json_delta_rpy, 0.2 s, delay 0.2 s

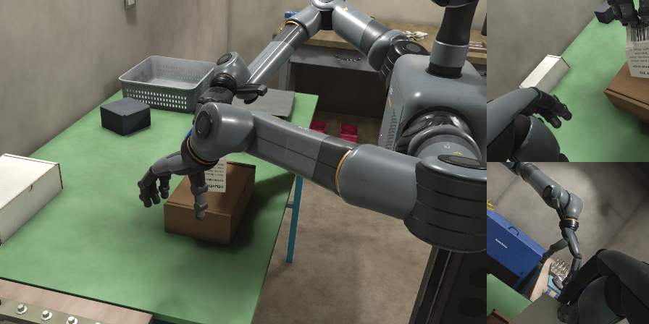R 506 34 1069, 5 56 -83, 7 83 56, 0, tips 17 42 122, 24 53 124, 6 54 124, -13 51 120. L 514 255 1043, 0 0 -100, -91 41 0, 80, tips 17 2 123, 28 -95 125, 6 -95 125, -17 -95 121. Base. Camera 286 963 1548, 14 -86 -49, -98 -18 5

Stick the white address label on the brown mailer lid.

{"right": {"position": {"x": -0.8, "y": -8.3, "z": -18.5}}}
